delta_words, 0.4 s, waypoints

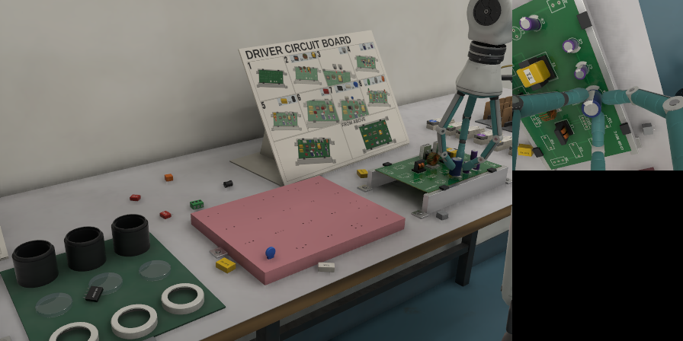R 394 389 967, -5 100 7, -29 5 -96, 18, tips 0 -18 199, 10 6 197, -14 9 199. Base. Camera 457, 0 38 92, 100 0 0

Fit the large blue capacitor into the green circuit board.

R down 4 close 14t500504499i500500500m504495498 B500500500
